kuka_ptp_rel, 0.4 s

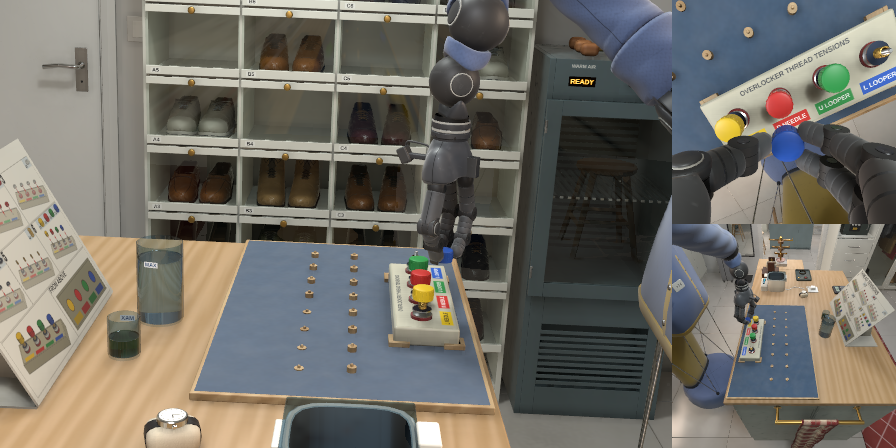R joints 133 30 -120 140 -58 19 -48, 492 -105 138, 0 0 -100, -45 -89 0, 21, tips 0 -22 176, 15 22 177, -15 22 178. Torso joints 637. Camera 563 1376 610, 6 -96 -29, -100 -8 4

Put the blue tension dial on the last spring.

PTP_REL {A1 3.82, A2 9.04, A3 -5.03, A4 0.28, A5 -3.41, A6 1.57, A7 -40.52}
GRIP(6.5)
SET_torso({t1 -1.1})
